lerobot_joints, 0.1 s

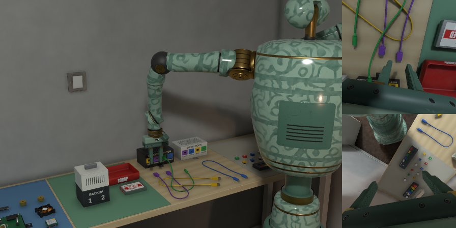R joints 119 1 -109 102 136 -81 115, 344 55 366, 0 0 -100, 0 100 0, 110. L joints 56 98 -120 89 115 -27 20, 119 625 78, 0 -1 -100, -60 80 -1, 33. Torso joints 426. Base. Camera -1538 72 812, 92 27 -28, 27 -96 -1
{"right_j1.pos": 118.8, "right_j2.pos": 0.6, "right_j3.pos": -109.1, "right_j4.pos": 101.8, "right_j5.pos": 135.6, "right_j6.pos": -80.5, "right_j7.pos": 115.4, "right_grip.pos": 100, "left_j1.pos": 55.8, "left_j2.pos": 98.4, "left_j3.pos": -120.2, "left_j4.pos": 88.5, "left_j5.pos": 114.7, "left_j6.pos": -27.3, "left_j7.pos": 20.5, "left_grip.pos": 30, "t1.pos": 426.0, "forward.pos": 0.0, "left.pos": 0.0, "turn_left.pos": 0.0}

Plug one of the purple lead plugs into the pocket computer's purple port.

{"right_j1.pos": 118.8, "right_j2.pos": 0.6, "right_j3.pos": -109.1, "right_j4.pos": 101.8, "right_j5.pos": 135.6, "right_j6.pos": -80.5, "right_j7.pos": 115.4, "right_grip.pos": 100, "left_j1.pos": 54.8, "left_j2.pos": 97.5, "left_j3.pos": -120.0, "left_j4.pos": 89.4, "left_j5.pos": 111.9, "left_j6.pos": -25.9, "left_j7.pos": 23.4, "left_grip.pos": 27, "t1.pos": 426.0, "forward.pos": 0.1, "left.pos": 0.1, "turn_left.pos": 0.0}
